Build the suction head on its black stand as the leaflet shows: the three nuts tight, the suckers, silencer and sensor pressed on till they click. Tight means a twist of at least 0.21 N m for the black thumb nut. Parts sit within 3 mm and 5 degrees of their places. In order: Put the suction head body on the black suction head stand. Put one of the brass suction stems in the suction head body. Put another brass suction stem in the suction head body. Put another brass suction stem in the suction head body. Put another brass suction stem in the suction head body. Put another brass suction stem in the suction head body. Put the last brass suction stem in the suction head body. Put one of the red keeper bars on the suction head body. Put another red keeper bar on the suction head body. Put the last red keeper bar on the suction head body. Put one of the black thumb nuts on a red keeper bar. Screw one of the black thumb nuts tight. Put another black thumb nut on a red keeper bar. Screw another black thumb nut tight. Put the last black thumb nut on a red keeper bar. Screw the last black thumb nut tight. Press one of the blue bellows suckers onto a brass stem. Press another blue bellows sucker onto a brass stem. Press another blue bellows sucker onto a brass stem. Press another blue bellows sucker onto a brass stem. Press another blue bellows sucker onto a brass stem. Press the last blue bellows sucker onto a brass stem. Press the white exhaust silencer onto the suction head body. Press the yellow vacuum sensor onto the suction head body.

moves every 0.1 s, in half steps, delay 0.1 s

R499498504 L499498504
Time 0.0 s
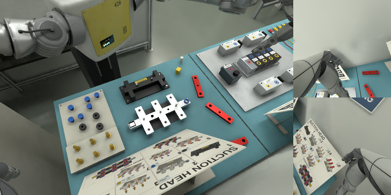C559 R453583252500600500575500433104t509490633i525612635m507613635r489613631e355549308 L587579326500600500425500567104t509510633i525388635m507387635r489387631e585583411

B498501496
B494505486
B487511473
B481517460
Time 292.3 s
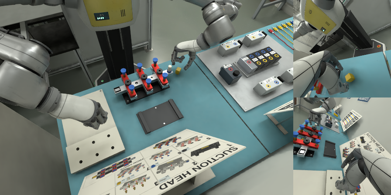C559 R459623304500600500600500492027t514521634i516580635m507547580r489544572e364555354 L541646385489597479589500454027t514479634i517419635m506453580r489456571e603621455

L496498501500504500500
L496498501499506498500
hold
hold
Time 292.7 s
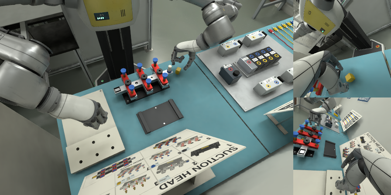C559 R459623304500600500600500492027t514521634i516580635m507547580r489544572e364555354 L540646384489597479587500452027t514479634i517419635m506453580r489456571e602621454

hold
L498498501
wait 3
L497512503t501497500i500503500
L496526501t501494500i500506500
L498530501t502491500i500509500
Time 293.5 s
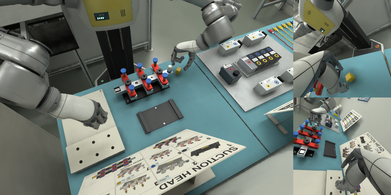C559 R459623304500600500600500492027t514521634i516580635m507547580r489544572e364555354 L540649384489597479587500451024t514477634i517421635m506453580r489456572e602622454

L498526501t502490500i500511500
L499518503t501491500i500510500
L499510503498500501500t500497499i500504499r500500499
Lt500502500i499500500r500501500
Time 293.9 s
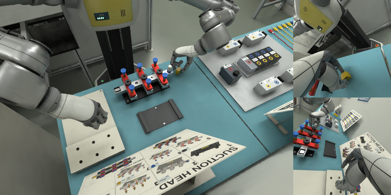C559 R459623304500600500600500492027t514521634i516580635m507547580r489544572e364555354 L540653384489597479587500452009t516467634i517432635m506453580r489456571e601625455

Li500502500
L498500501t500496499i500506499m500500499r500500499
Lt501488497i502512496m500500496r500500497
Lt500501500i500499500m500500501r500499500
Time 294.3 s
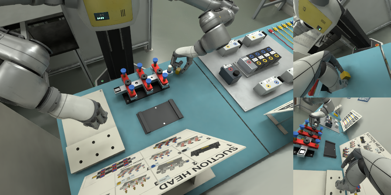C559 R459623304500600500600500492027t514521634i516580635m507547580r489544572e364555354 L540654384488597478587500452008t516468633i517434635m507453580r489457571e601625455

Lt500496499i501504499m500500501
Lt500490497i501510497m500500498r500499498
Lt501484496i502516495
L499490503t501485496r500500497
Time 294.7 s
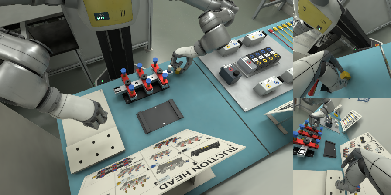C559 R459623304500600500600500492027t514521634i516580635m507547580r489544572e364555354 L540654384488597478587500452007t516467633i517435635m507453578r489456569e601625455

L499480503t501485496m500500497r500500497
L499462503t501485496m500500497r500500497
L498442501t501485496m500500497r500500497
L496424499t501485496m500500497r500499497
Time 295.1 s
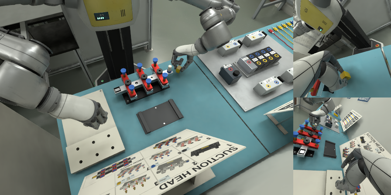C559 R459623304500600500600500492027t514521634i516580635m507547580r489544572e364555354 L540648384488597478587500451007t516467634i517436635m507453574r489456565e602621454

L489410497501502502500t501485496m500500497r500499497
L473408488503506501500t501485496m500500497r500499497
L450420476502512499500t501485495m500500497r500499498
L430444465500518500500t501485495m500500497r500499498
